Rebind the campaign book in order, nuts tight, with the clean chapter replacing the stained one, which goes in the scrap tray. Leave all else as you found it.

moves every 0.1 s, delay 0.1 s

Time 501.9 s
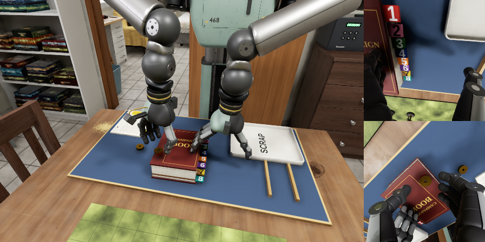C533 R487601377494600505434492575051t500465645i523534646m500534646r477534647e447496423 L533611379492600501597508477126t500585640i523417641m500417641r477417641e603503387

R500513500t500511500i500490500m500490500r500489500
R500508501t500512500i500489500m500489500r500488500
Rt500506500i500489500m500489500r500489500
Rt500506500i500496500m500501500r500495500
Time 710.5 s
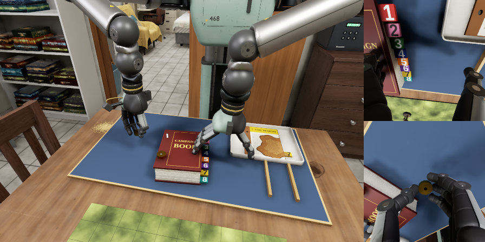C533 R467605403498600499438500579023t500481645i523515646m500521647r477514645e421502449 L535612379493600500598507480126t500585639i523417641m500417641r477417641e604506387

R529486500t500509497i500498499m500491497r500498499 Lm500506502
R545496500t500512496i500496499m500490497r500496499e523495470
R551501501e529497465 Li500511505r500506503
R548501501m500488496
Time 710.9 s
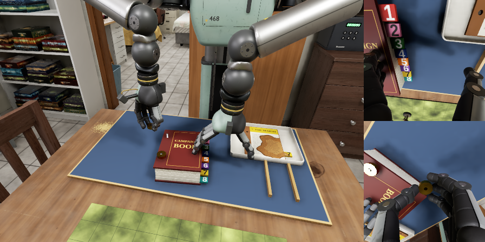C533 R479601403498600499438499579021t500482644i523514645m500521647r477513645e426499442 L534612379493600500598507480126t500585639i523417642m500417641r477417641e604506387

R536502501t500507498m500489497 Lm500505503
R522502500t500504499i500501501m500490497r500501501
R510501500t500502500i500502501m500491498r500503501
Rt500501500i500503501m500492498 Li500511504
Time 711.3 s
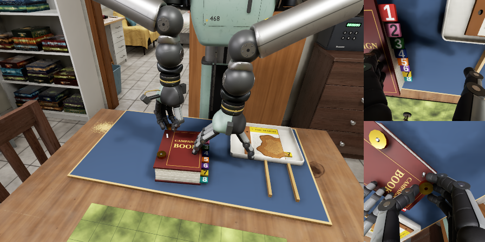C533 R495601403498600500438499579022t500483645i523512645m500522647r477512645e436499431 L535612379493600500598507480126t500585639i523417642m500417641r477417641e604506387

Rm500493498r500503500
R500500500t500502499i500502500
Rt500502499i500502501m500495499r500502501
Rt500502499
